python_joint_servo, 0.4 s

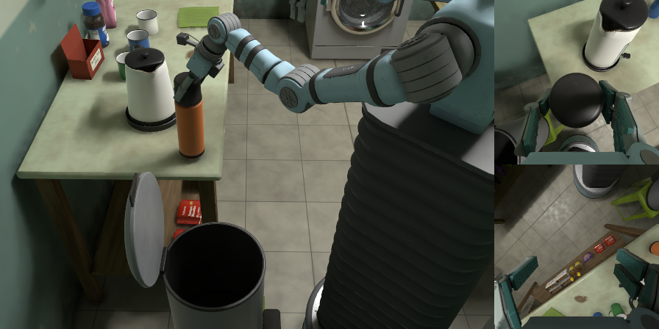R joints 70 0 45 0 -115 0, 553 -212 1126, 0 0 -100, 0 100 0, 120. L joints 51 -3 58 -12 -80 -161, 632 222 1046, 49 16 -86, 31 -95 0, 73. Torso joints 488. Camera -180 892 1779, 47 -53 -70, -74 -67 0
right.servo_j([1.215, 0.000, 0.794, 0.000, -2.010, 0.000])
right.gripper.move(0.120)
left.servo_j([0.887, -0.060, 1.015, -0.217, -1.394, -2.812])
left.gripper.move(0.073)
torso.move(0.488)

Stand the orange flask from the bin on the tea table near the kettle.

right.servo_j([1.211, 0.000, 0.804, 0.000, -2.015, 0.000])
left.servo_j([0.908, -0.055, 0.950, -0.204, -1.382, -2.806])
left.gripper.move(0.056)
